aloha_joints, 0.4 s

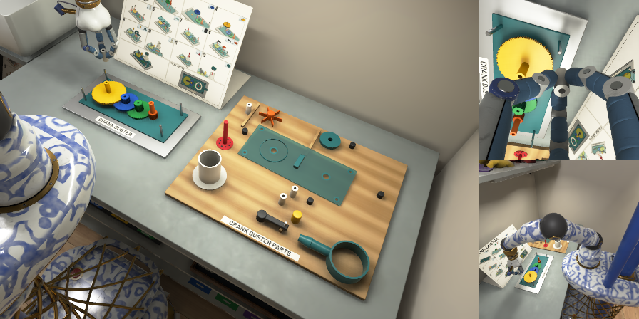R joints -60 50 -51 102 48 53 1, 495 186 127, 0 -1 -100, 97 -24 1, 12, tips 0 -11 147, 13 8 146, -13 8 146. Torso joints 592. Base. Camera -101 -532 785, 56 24 -79, 48 -87 7
[-1.048, 0.868, -0.899, 1.775, 0.829, 0.925, 0.024, 0.08, 0.000, -0.011, 0.147, 0.013, 0.008, 0.146, -0.013, 0.008, 0.146, 0.592, 0.000, 0.000, 0.000]

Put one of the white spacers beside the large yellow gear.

[-1.042, 0.902, -0.856, 1.773, 0.860, 0.885, 0.025, 0.00, 0.000, -0.008, 0.145, 0.009, 0.006, 0.145, -0.009, 0.005, 0.144, 0.592, 0.000, 0.000, 0.000]
